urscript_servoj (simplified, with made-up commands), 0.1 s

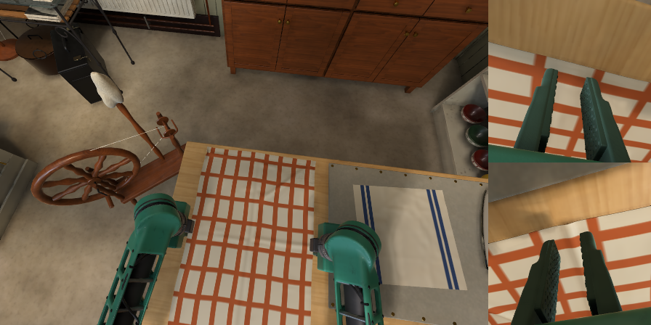R joints -7 -52 54 94 40 -118 -44, 294 -201 887, 0 0 -100, -100 -1 0, 22. L joints -9 -37 29 110 45 -127 -36, 290 193 887, 1 0 -100, 100 1 1, 25. Torso joints 402. Base. Camera 255 8 1599, 36 5 -93, 15 -99 0
right: servoj([-0.1196, -0.9052, 0.9493, 1.6384, 0.6956, -2.0663, -0.7672])
right: rq_move(201)
left: servoj([-0.1487, -0.6469, 0.5045, 1.9182, 0.7803, -2.2108, -0.6282])
left: rq_move(195)
set_torso([0.402])
set_base([0.000, 0.000, 0.0000])

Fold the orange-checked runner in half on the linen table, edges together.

right: servoj([-0.1203, -0.9044, 0.9517, 1.6355, 0.6999, -2.0735, -0.7637])
left: servoj([-0.1488, -0.6465, 0.5064, 1.9153, 0.7849, -2.2163, -0.6217])
left: rq_move(202)
